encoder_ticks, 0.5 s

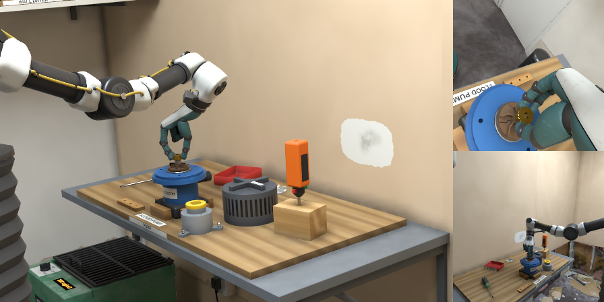R joints 58 17 43 47 -109 -95, 568 -293 177, -1 1 -100, -5 100 1, 18, tips 16 29 124, 24 62 126, 6 63 125, -10 43 56, -22 42 51. Torso joints 449. Base. Camera -1123 -1270 640, 87 43 -23, 43 -90 -7
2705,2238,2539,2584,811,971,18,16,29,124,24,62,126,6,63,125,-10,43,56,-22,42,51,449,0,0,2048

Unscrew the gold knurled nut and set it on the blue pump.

2506,2279,2888,2625,946,1398,32,15,23,124,24,72,125,6,70,125,-10,41,62,-21,40,56,449,0,0,2048
